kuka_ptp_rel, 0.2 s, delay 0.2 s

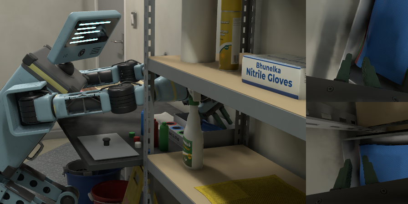R joints 138 12 -88 42 74 -70 97, 825 -175 81, 56 -2 -83, -76 -42 -50, 23. L joints 140 -2 -90 46 -106 77 163, 761 7 81, 51 1 -86, -79 -40 -47, 22. Torso joints 201. Base. Camera 536 -1976 576, 0 98 -22, 100 0 1

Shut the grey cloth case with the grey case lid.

R: PTP_REL {A1 1.98, A2 0.34, A3 0.40, A4 0.71, A5 1.00, A6 -5.58, A7 -0.09}
R: GRIP(32.5)
L: PTP_REL {A1 1.54, A2 1.04, A3 1.44, A4 3.15, A5 1.81, A6 2.84, A7 1.35}
L: GRIP(33.5)
